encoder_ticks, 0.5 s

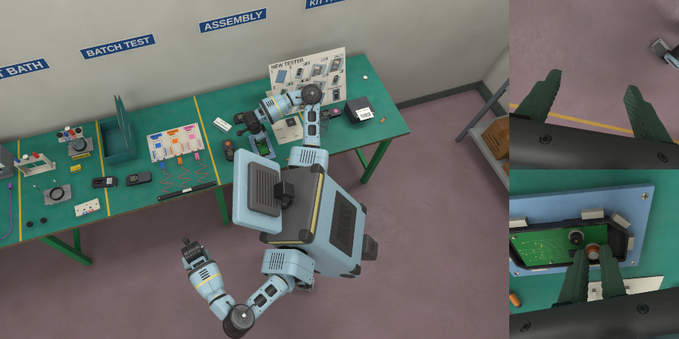R joints 31 119 12 125 116 -91 -1, 368 -410 37, -21 -16 -97, 62 -78 0, 14. L joints 1 126 52 110 -62 87 -11, 483 307 85, 0 1 -100, -84 -54 -1, 70. Torso joints 202. Base. Camera 146 618 1733, 11 -44 -89, -98 -22 -1
2400,3405,2188,3474,3365,1013,2037,14,2054,3482,2642,3305,1340,3043,1923,70,202,0,0,2048

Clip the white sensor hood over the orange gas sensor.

2444,3403,2189,3464,3389,978,2023,38,2055,3482,2642,3306,1340,3043,1924,70,203,0,0,2048
